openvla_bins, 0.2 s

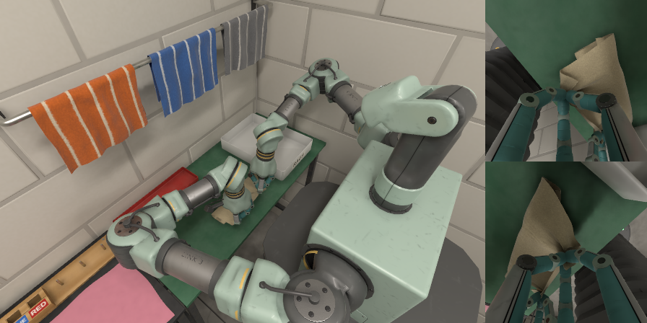R 64 97 956, -6 77 64, 80 42 -42, 0, tips 0 -7 142, 8 1 143, -8 4 142. L -8 181 879, 10 63 77, -80 -41 44, 0, tips 0 8 142, 8 -3 143, -1 -6 141. Base. Camera 1625, -3 -70 -72

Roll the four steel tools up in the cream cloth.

129 130 129 128 128 128 48 128 128 128 128 128 128 128 128 128 129 129 128 128 128 128 48 128 128 128 128 128 128 128 128 128 128 128 128
